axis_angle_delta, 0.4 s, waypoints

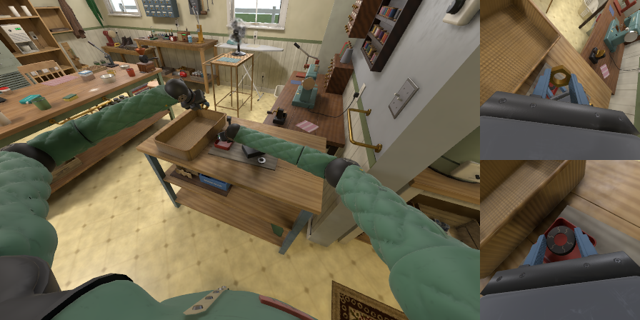R 936 222 871, 63 43 -65, 57 -82 0, 55. L 901 307 1089, 73 -20 -65, 10 -91 40, 35. Base. Camera 146 16 1486, 69 9 -71, 13 -99 0

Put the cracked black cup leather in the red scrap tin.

right position: 0.3 0.3 -1.5; gripper: 4.5
left position: 0.0 0.0 0.0; gripper: 0.0
base: 0.0 0.0 0.0
